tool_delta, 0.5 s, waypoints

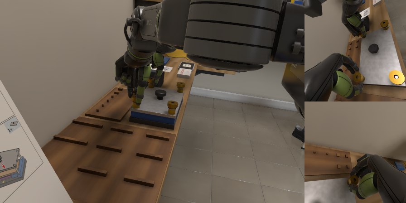R 20 255 877, 0 100 0, -70 0 72, 18, tips 14 27 124, 23 59 125, 6 61 125, -10 43 56, -22 42 51. L -17 253 696, 0 100 0, 28 0 -96, 35, tips 15 -22 124, 24 -72 126, 6 -72 125, -10 -40 66, -21 -40 59. Base. Camera 327, 3 35 93, 100 -10 0

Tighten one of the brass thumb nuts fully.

R500499500500500517521t501490500i501514500m500513500r500498502l500498502 L500500500500500500499t501500500i500500500m500500500r500499499l500500499 B500500500
